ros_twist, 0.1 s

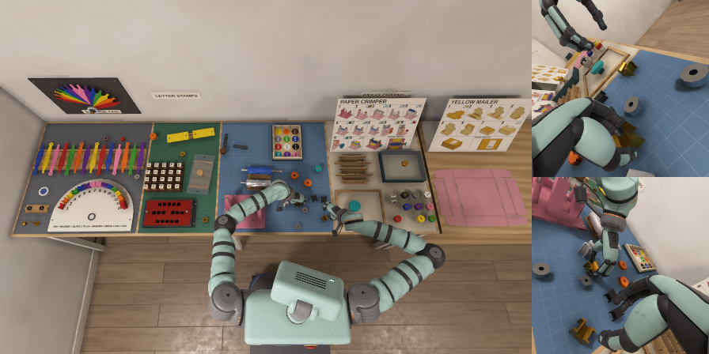R 445 -193 110, 0 0 -100, 88 47 0, 38, tips 13 14 104, 20 64 105, 5 64 105. L 523 -61 13, 0 0 -100, -3 100 0, 18, tips 13 -23 104, 20 -54 105, 5 -54 105. Base. Camera 111 99 1420, 37 0 -93, 0 -100 0

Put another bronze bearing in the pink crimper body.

right_twist: {linear: {x: -0.002, y: -0.001, z: -0.192}, angular: {x: 0.00, y: 0.00, z: 0.00}}
right_gripper: {position: 0.038}
right_thumb: {thumb_x: 0.000, thumb_y: 0.000, thumb_z: 0.000}
right_index: {index_x: 0.000, index_y: 0.000, index_z: 0.000}
right_middle: {middle_x: 0.000, middle_y: 0.000, middle_z: 0.000}
left_twist: {linear: {x: 0.002, y: 0.000, z: 0.076}, angular: {x: 0.00, y: 0.00, z: 0.00}}
left_gripper: {position: 0.003}
left_thumb: {thumb_x: 0.000, thumb_y: 0.000, thumb_z: 0.000}
left_index: {index_x: 0.000, index_y: 0.000, index_z: 0.000}
left_middle: {middle_x: 0.000, middle_y: 0.000, middle_z: 0.000}
cmd_vel: {linear: {x: 0.000, y: 0.000}, angular: {z: 0.00}}
